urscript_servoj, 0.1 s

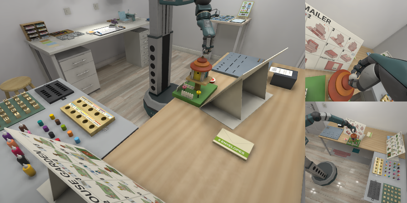R joints 47 69 57 18 -2, 581 -544 1056, -2 -1 -100, 69 -72 -1, 15, tips 16 31 124, 24 61 125, 6 60 125. Torso joints 869. Base. Camera 877 -1315 1357, -50 60 -62, 78 63 -2
servoj([0.8258, 1.2005, 0.9874, 0.3140, -0.0286])
rq_move(216)
set_thumb([0.016, 0.031, 0.124])
set_index([0.024, 0.061, 0.125])
set_middle([0.006, 0.060, 0.125])
set_torso([0.869])
set_base([0.000, 0.000, 0.0000])

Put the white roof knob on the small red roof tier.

servoj([0.8370, 1.2192, 0.9655, 0.3109, -0.0365])
rq_move(255)
set_thumb([0.016, 0.037, 0.123])
set_index([0.023, 0.060, 0.125])
set_middle([0.006, 0.055, 0.123])
set_base([0.000, 0.000, -0.0003])
